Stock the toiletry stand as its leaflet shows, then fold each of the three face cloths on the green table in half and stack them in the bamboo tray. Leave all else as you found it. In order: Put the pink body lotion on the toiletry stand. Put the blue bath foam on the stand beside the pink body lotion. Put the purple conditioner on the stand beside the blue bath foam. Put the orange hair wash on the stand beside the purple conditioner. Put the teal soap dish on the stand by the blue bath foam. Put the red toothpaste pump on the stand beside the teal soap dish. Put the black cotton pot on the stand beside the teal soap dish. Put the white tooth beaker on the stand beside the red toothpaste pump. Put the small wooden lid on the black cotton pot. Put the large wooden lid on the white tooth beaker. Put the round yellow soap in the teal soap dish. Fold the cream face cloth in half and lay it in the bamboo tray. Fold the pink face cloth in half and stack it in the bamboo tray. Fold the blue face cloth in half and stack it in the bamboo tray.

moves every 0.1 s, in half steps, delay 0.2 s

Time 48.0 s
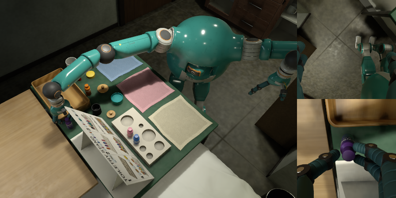C554 R411746387500600500573500569018t500482645i512517647m488517647e457689446 L653711412500600500401500512126t500575645i512426647m488426647e716671448

R500498500t500501500i500499500m500499500
R500490500t500506497i500496498m500496498
R500480500t500511495i500492497m500492497
R500470500t500513494i500490496m500490496
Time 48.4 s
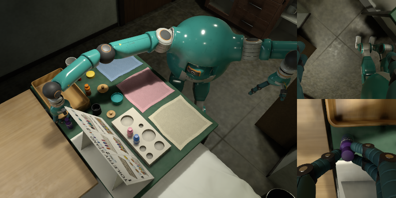C554 R411746387500600500573500569013t500484646i512515647m488515647e457688446 L653711412500600500401500512126t500575645i512426647m488426647e716671448

R500462500
R503452503t500512495i500490496m500490496
R509446510
R519450529
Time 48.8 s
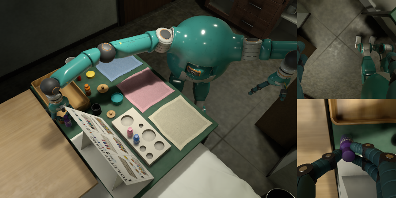C554 R411737387500600500573500569011t500486645i512514646m488514646e458685446 L653711412500600500401500512126t500575645i512426647m488426647e716671448

R529460545
R538466557
R547470563
R554474566
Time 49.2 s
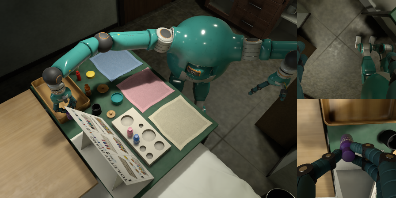C554 R417728396499600500573501569011t500486645i512514646m488514646e452679462 L653711412500600500401500512126t500575645i512426647m488426647e716671448

R559480562
R561482562
R563482560
R571484541
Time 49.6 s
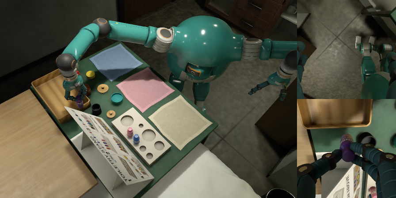C554 R429723409499600500573501569011t500486645i512514646m488514646e449675482 L653711412500600500401500512126t500575645i512426647m488426647e716671448

R580484519
R584486497
R584486483
R581488469
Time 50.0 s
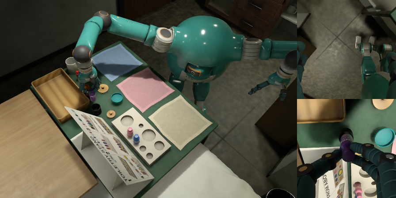C554 R446720415499600500573501569011t500486645i512514646m488514646e450674489 L653711412500600500401500512126t500575645i512426647m488426647e716671448

R577492458
R570496447
R564498438e508500428
R559500433e514496425
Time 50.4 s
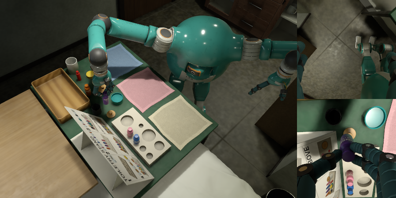C554 R462718406500600500573500569011t500486645i512514646m488514646e450674479 L653711412500600500401500512126t500575645i512426647m488426647e716671448

R559500433
R561500435
R561498435
R559500435
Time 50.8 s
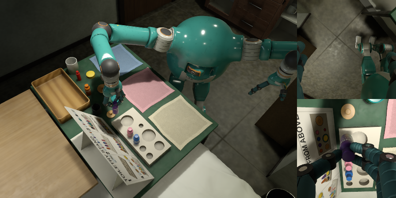C554 R475718392500600500573500569011t500486645i512514646m488514646e453674463 L653711412500600500401500512126t500575645i512426647m488426647e716671447

R559500435
R561500435
R561500435
R559500435
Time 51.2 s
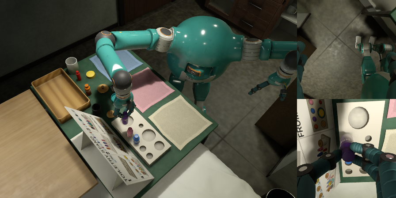C554 R488718378500600500573500569011t500486645i512514646m488514646e461674447 L653711412500600500401500512126t500575645i512426647m488426647e716671447

R559500435e553494435
R560502437
R560506437
R543530455
